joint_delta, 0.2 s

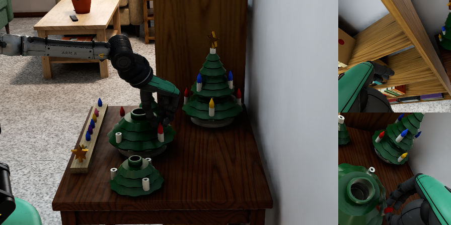R joints 50 84 -52 81 105 -47 -34, 513 -523 95, -1 -4 -100, 94 34 -2, 11, tips 15 34 124, 24 59 126, 6 60 126, -10 42 56, -22 42 51. L joints 109 11 -79 96 65 -98 80, 490 -84 323, 0 0 -100, -100 0 0, 96, tips 15 12 123, 21 -106 124, 4 -106 125, -13 -107 122, -28 -104 102. Torso joints 223. Camera 170 -1526 605, 31 85 -42, 93 -36 -3

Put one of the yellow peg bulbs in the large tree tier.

R499547505552502503545512t500494500i500508500m500506500r500499506l500498505 L500500500501500500501500
